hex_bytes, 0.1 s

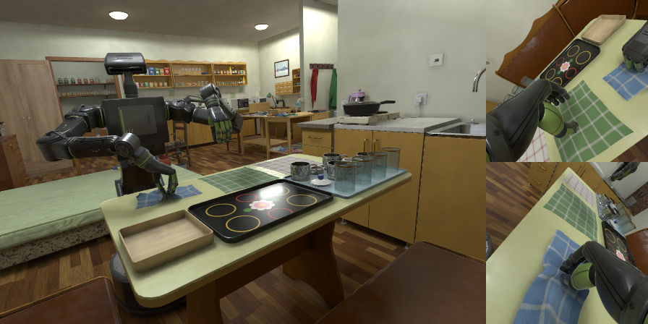R -308 312 905, 1 100 -1, 90 0 43, 1, tips 13 37 125, 22 53 126, 4 52 126, -12 47 121, -28 49 109. L -118 152 1065, -1 100 1, -43 -1 90, 52, tips 15 -14 124, 21 -81 125, 4 -81 125, -13 -81 122, -28 -83 109. Base. Camera 328, -2 23 97, 100 7 0

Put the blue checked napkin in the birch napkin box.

7FC8007CA800800800FFF800800800800800800800800800800800800800800800800800800800800800758800800800800800800800800800800800800800800800800800800
